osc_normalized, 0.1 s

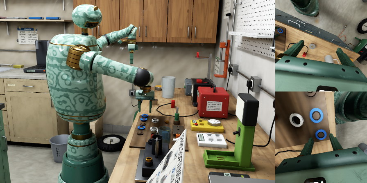R 387 -1 52, 0 0 -100, -99 14 0, 53. L 309 341 310, 0 0 -100, 0 100 0, 110. Base. Camera 276 -1489 542, 4 97 -24, 100 -4 1

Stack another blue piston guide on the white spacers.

[0.002, -0.008, -0.037, 0.000, 0.000, 0.000, 0.03, 0.000, 0.000, 0.000, 0.000, 0.000, 0.000, -1.00, 0.000, 0.000, 0.000]
